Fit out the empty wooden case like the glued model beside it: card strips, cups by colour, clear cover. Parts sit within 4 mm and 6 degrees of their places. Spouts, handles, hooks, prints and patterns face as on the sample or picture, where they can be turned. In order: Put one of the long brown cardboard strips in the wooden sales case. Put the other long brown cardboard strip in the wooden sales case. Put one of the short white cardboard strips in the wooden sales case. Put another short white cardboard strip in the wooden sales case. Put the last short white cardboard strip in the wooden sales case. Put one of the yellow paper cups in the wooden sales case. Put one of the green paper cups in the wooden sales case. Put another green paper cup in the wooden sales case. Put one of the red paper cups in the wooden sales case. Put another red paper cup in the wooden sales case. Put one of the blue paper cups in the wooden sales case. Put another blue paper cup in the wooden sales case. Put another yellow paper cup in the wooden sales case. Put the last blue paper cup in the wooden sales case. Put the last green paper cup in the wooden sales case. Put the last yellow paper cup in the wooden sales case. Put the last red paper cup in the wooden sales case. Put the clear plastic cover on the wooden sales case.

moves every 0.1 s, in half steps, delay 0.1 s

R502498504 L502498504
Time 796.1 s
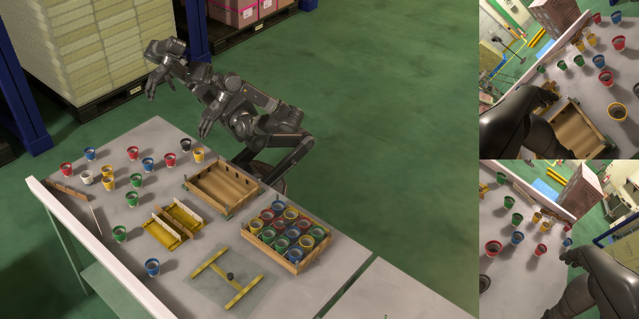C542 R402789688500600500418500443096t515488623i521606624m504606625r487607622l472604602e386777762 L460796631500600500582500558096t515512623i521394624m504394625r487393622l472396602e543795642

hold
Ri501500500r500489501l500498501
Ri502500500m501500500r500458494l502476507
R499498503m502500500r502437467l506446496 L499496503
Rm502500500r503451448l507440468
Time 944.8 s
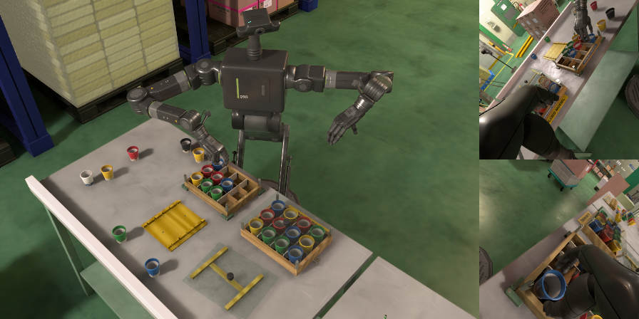C542 R462836626500600500587500451057t515510625i524583625m506583625r490540565l478540557e377792680 L590788603500600500594500534096t515512623i521394624m504394625r487393622l472396602e640772672

R385470497500522500500
R374480497500522500500l501499502
R371492496502524499500
R370494494500524500500
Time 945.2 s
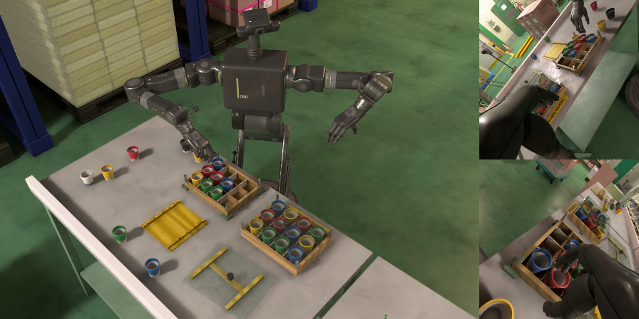C542 R445830626500600500581500441058t515510625i524583625m506583625r490541566l478540559e371786695 L590788603500600500594500534096t515512623i521394624m504394625r487393622l472396602e640772672

R373498495500524500500
R373498495500522500500
R371500496500522500500
R370502494500522500500
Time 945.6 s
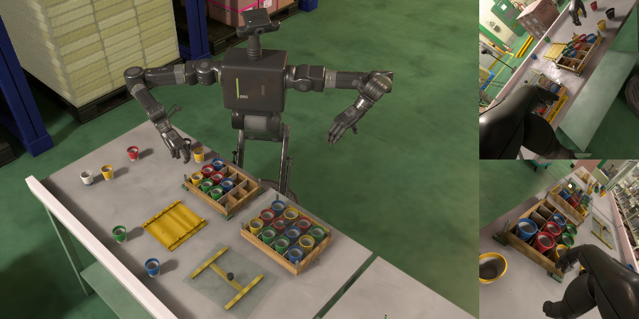C542 R421829625501600499571499429058t515510625i524583625m506583625r490541566l479539560e369782710 L590788604500600500594500534096t515512623i521394624m504394625r487393622l472396602e640772672

R370502494501524502500
R373502495501524502500
R373502495501524502500
R372502493500522500500
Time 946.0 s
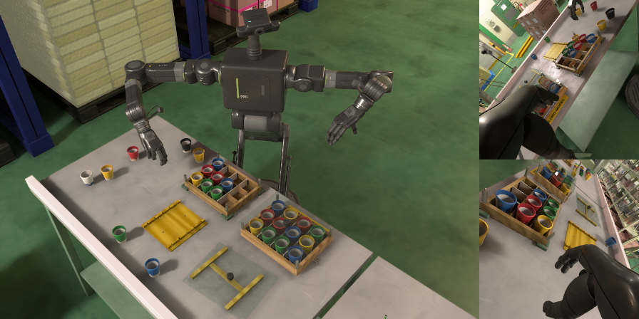C542 R397829624501600500559499420058t515510625i524583625m506583625r490541566l479539560e369779718 L589788604500600500594500534096t515512623i521394624m504394625r487393622l472396602e640772672

R374504493500522500500
R375504495500524500500
R373504495501524502500
R375504495501524502500
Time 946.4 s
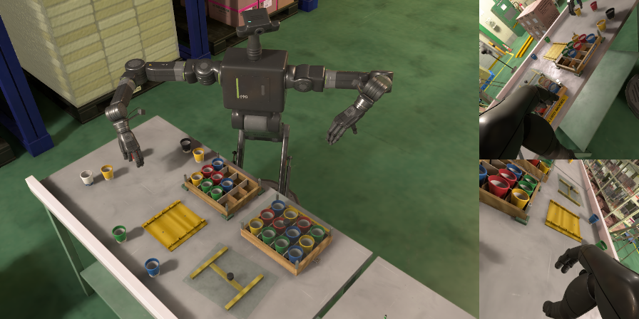C542 R373830623501600500547499412058t515510625i524583625m506583625r490541566l479539560e369778719 L589788604500600500594500534096t515512623i521394624m504394625r487393622l472396602e640772672

R377506494500522500500
R379508495500522500500
R400508496501518502500e499506468
R427508498501514502500
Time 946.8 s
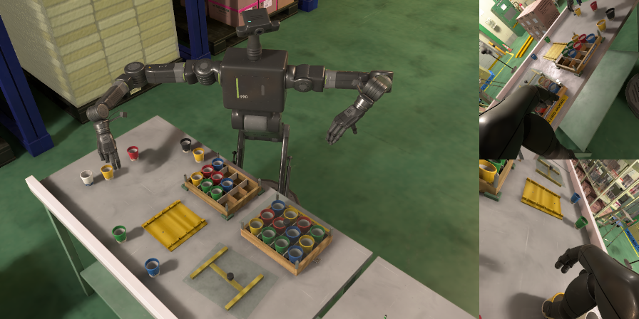C542 R350831622501600500533499406058t515510625i524583625m506583625r490541566l479539560e369781715 L589788604501600500594500534096t515512623i521394624m504394625r487393622l472396602e640772672

R462502497
hold
R499498498
hold
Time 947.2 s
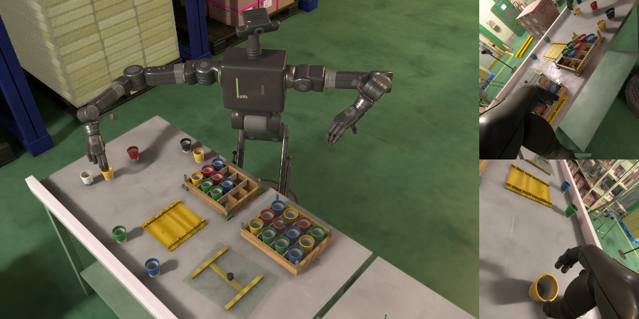C542 R340833622501600500528500404058t515510625i524583625m506583625r490541566l479539560e369781711 L589788603501600500594500534096t515512623i521394624m504394625r487393622l472396602e640772673

R500498500
R500506500
R503522501499502503500
R503534501
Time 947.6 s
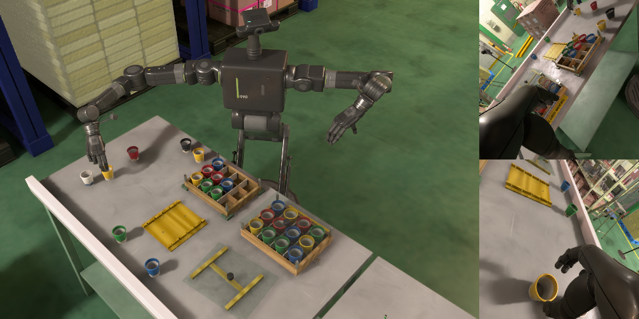C542 R340833622500600500527500404058t515510625i524583625m506583625r490541566l479539560e369781711 L589788604501600500594500534096t515512623i521394624m504394625r487393622l472396602e640772673

R502536499
R502530499t500505500i500495500m500495500
R502524499
R502516499i500495500m500495500
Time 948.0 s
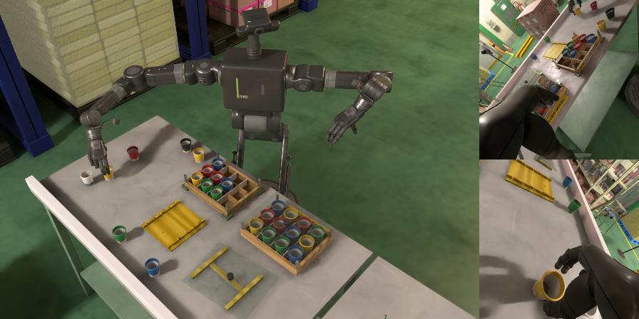C542 R340840622500600499527500404053t516513625i524580625m506580625r490541566l479539560e369782711 L589788604501600500594500534096t515512623i521394624m504394625r487393622l472396602e640772673

Rt499504500i500495500m500495500
Rt499504500i500495500m500495500
R500498500t500504500i500495500m500495500
R504486498t500502500i500499500m500499500
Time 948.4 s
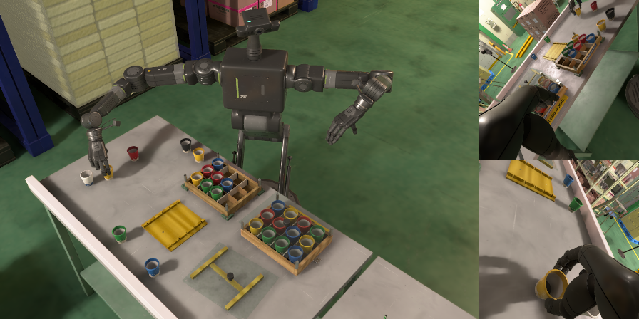C542 R340841622499600499527500404044t515515625i524575625m506575625r490541566l479539560e369782711 L589788604501600500594500534096t515512623i521394624m504394625r487393622l472396602e640772673

R510466498t501506499m500499499r500500498l500500498
R532446492500502500500r500500497
R563436483t501506499i500497499m500497499l500500497
R592440474500502500500i500496499m500496499r500500497
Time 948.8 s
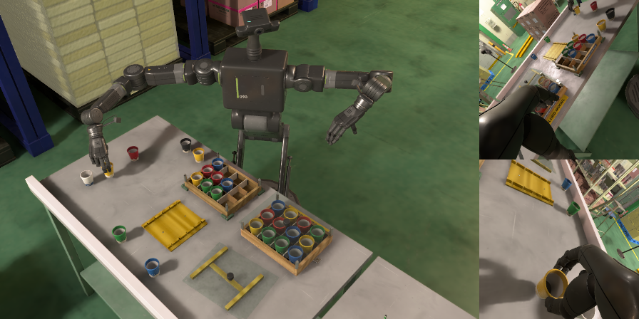C542 R344835621499600499526500403043t515517624i524575625m506575625r491541564l479539558e369781712 L589788603501600500594499534096t515512623i521394624m504394625r487393622l472396602e640772673

R608448472500502500500r499500497l500500498
R616460470500504500500l500501498
R617466468
R617470468m500497500r500501499
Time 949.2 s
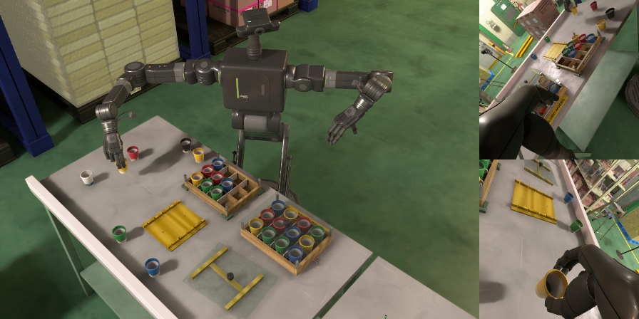C542 R364826616499600499524500403042t515517624i524574625m506574625r490540561l478540555e369779715 L589788604501600500594500534096t515512623i521394624m504394625r487393622l472396602e640772673

R617474468501502497500
R620478469501504497500
R619480467
R621482468500504500500e503506448
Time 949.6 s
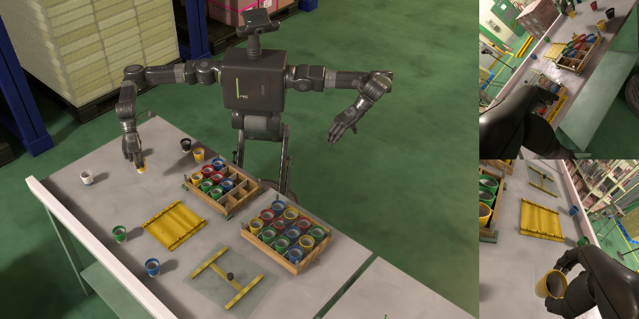C542 R385821610500600500523500403041t515517624i524573625m507573625r490541560l478540555e369780711 L589788604501600500594500534096t515512623i521394624m504394625r487393622l472396602e640772673

R620482469e505504438
R620484469e508502431
R619484467499502498500
R619486467499504498500
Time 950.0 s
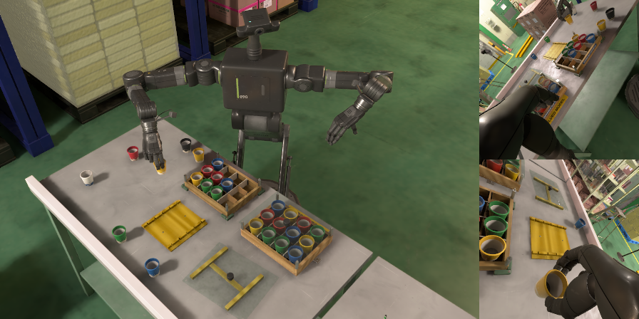C542 R408818604499600500521500402041t516518624i524573625m507573625r490541560l478540555e370781700 L590788603501600500594500534096t515512623i521394624m504394625r487393622l472396602e640772672

R620486469
R620488469500504500500
R620490469
R620492469
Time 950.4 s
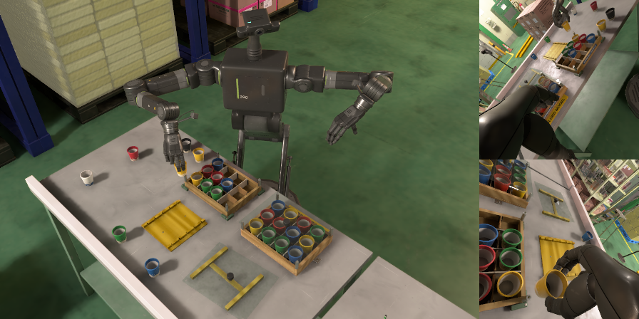C542 R430816598500600499519499402041t516518624i524573625m507573625r490541560l478540555e374783683 L590788603501600500594500534096t515512623i521394624m504394625r487393622l472396602e640772672

R620494469500502500500
R618496469500504500500e567496400
R618500469e570496407
R618504469500504500500e578498410
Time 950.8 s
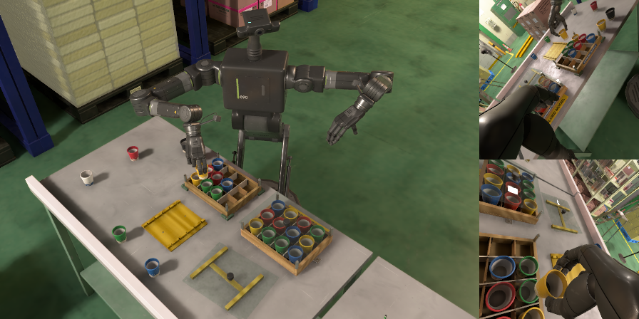C542 R453815592499600500517500401041t516518624i524573625m507573625r490541560l478540555e384784664 L590788603501600500594500534096t515512623i521394624m504394625r487393622l472396602e640772672

R620510469e583504417
R616522470e588508423
R609536473499502498500
R587548479
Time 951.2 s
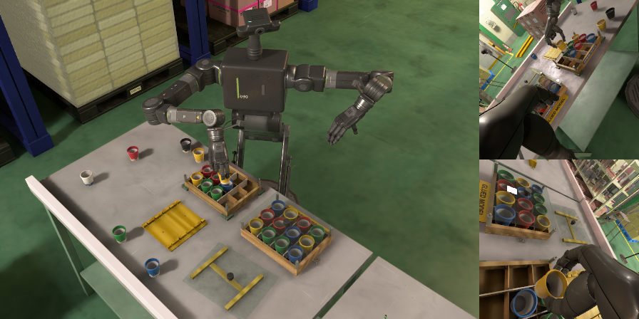C542 R475818586499600500516500401041t516518624i524573625m507573625r490541560l478540555e400784648 L590788603500600500594500534096t515512623i521394624m504394625r487393622l472396602e640771673

R556550488497502499500
R524540496498502501500
hold
hold
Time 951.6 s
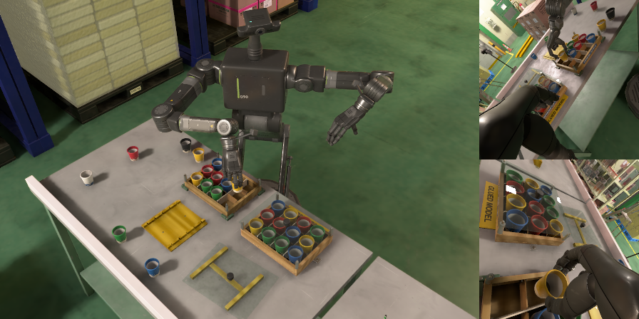C542 R485827583499600500514500401041t516518624i524573625m507573625r490541560l478540555e410788642 L590788603500600500594500534096t515512623i521394624m504394625r487393622l472396602e640771672

R499498503
hold
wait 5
R497514503
R497530503499500503500
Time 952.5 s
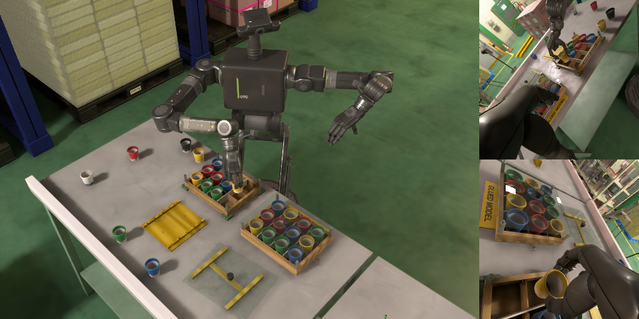C542 R485827583499600500514500401041t516518624i524573625m507573625r490541560l478540555e410789642 L590788603500600500594500534096t515512623i521394624m504394625r487393622l472396602e640771673

R497544503
R499542503
R499538503
R498530501t499504499i500499500m500498499
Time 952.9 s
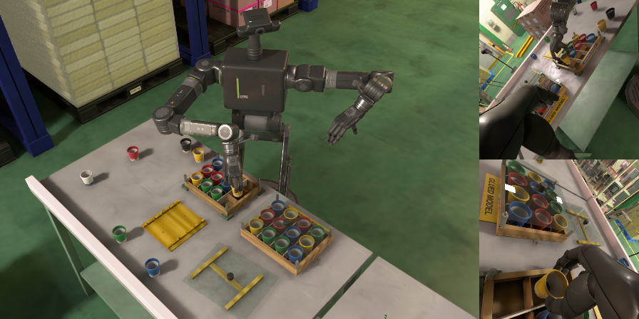C542 R485834583498600499514500401041t516518624i524573625m507573625r490541560l478540555e410793642 L590788603500600500594500534096t515512623i521394624m504394625r487393622l472396602e640771673

R498522501t500501500m500499500e500506500
R498516501t500499500i500501500m500501500
Rt500499500m500502500
Rt500498500i500502500m500502500
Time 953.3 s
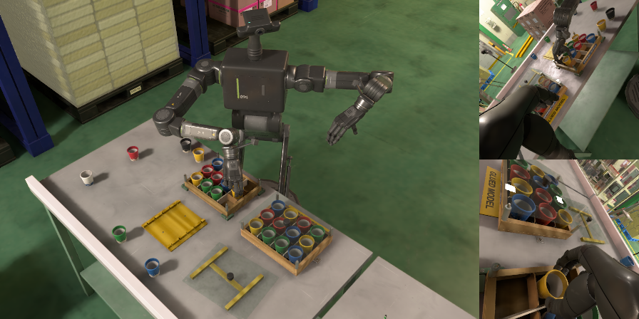C542 R485839583498600499514500401042t515517624i524574625m507574625r490541560l478540555e410795643 L590788603500600500594500534096t515512623i521394624m504394625r487393622l472396602e640772672

Rt500497500i500503500m500503500
Rt500495500i500506500m500507500r500500501l500500501
Rt500495500i500507500m500507500r500500502l500500502
R499496503t500497500
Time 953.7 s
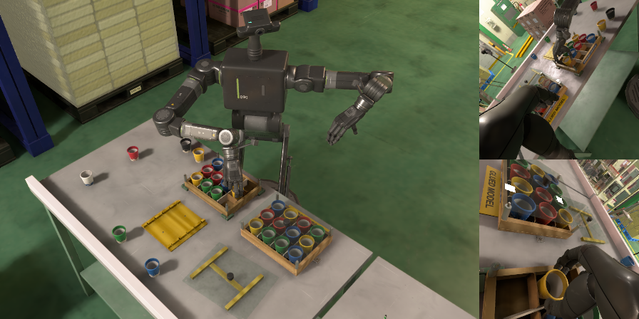C542 R485839583498600499514499401048t515514624i524577625m507577625r490541560l478540555e410795643 L590788603500600500594500534096t515512623i521394624m504394625r487393622l472396602e640772672

R496480502r500500502l500500502
R490460502r500500502
R458448504500508500500r500500502l500500502
R421452505500516500500r500500502
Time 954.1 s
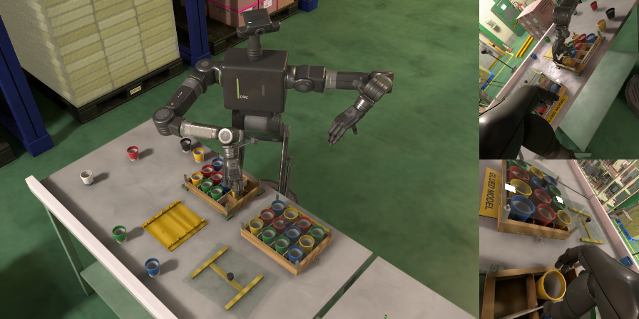C542 R484836583498600499514500401057t515510624i524583625m507583625r490541563l478540557e410793643 L590788603500600500594500534096t515512623i521394624m504394625r487393622l472396602e640772672

R389464506500522500500e434478543
R378478506500522500500r500499501l501499501e429482551
R373486506500522500500r500499501e429486558
R375490505502520499500e435492560
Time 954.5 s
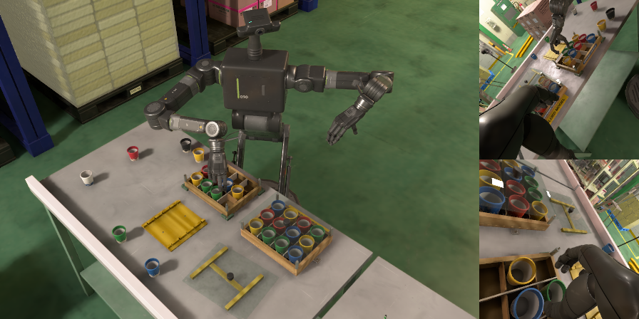C542 R467829584498600499502499400058t515510624i524583625m507583625r490541565l478540559e399789650 L590788603500600500594500534096t515512623i521394624m504394625r487393622l472396602e640771672

R375492503500522500500e438492563
R375494505500522500500e446492561
R373498506500522500500e448492565
R373498506500522500500e452492565
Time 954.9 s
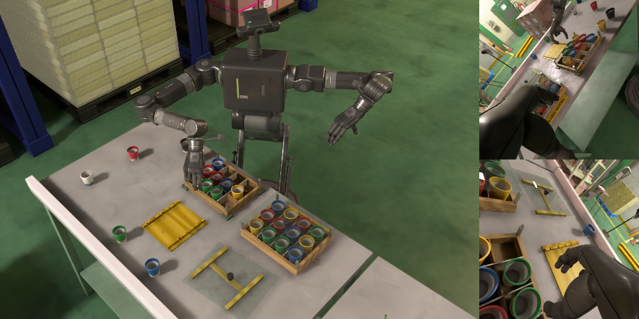C542 R444828585498600500488500401058t515510624i524583625m507583625r490540566l479539560e387788661 L590788603500600500594500534096t515512623i521394624m504394625r487393622l472396602e640772672

R373498506500522500500
R375498505500522500500
R375500505499522498500
R373502504500522500500
